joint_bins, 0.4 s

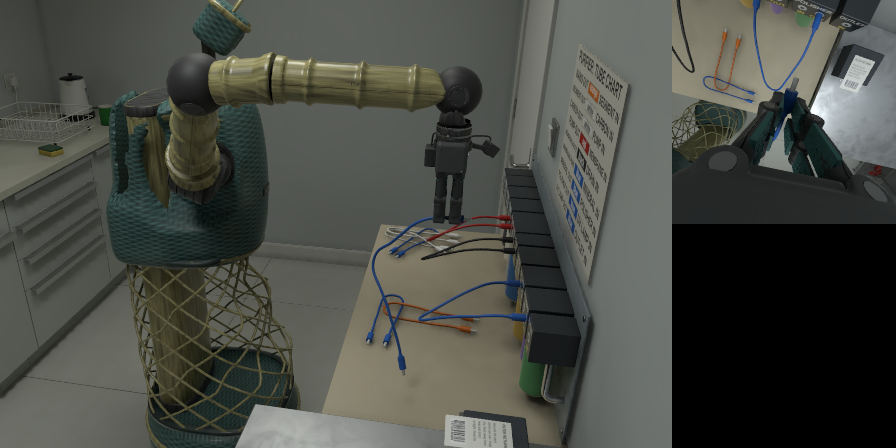R joints 157 46 17 77 -49 -88 5, 728 -601 1231, 0 0 -100, -5 -100 0, 13. Torso joints 584. Base. Camera 683 -1682 1688, -14 90 -41, 99 16 0

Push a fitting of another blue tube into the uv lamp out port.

127 128 129 127 127 127 127 0 130 128 128 128
